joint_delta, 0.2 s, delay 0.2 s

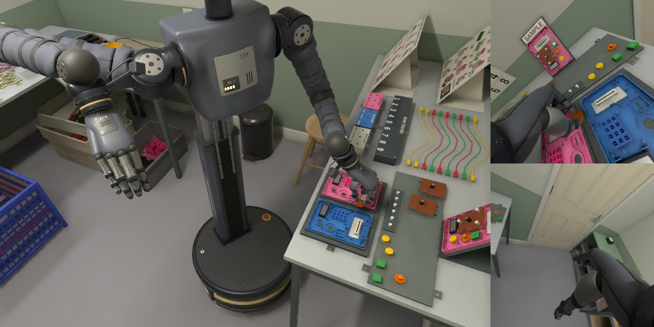R joints 53 124 -32 139 104 -58 31, 330 -370 1266, 0 0 -100, 100 0 0, 96, tips 15 -12 123, 21 106 124, 4 106 125, -13 107 122, -28 104 102. L joints -3 28 -26 115 -10 -83 65, 434 249 865, 0 0 -100, -85 -53 0, 3, tips 15 -35 124, 15 -61 125, 7 -44 71, -10 -40 63, -22 -39 57. Torso joints 826. Base. Camera 900 -399 1740, -65 33 -68, 51 86 -7

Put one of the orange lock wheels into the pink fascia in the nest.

R499499500500498501501500 L367544507584456527554498t500497499i500503499m500500500r500500500l500500500 B500500500
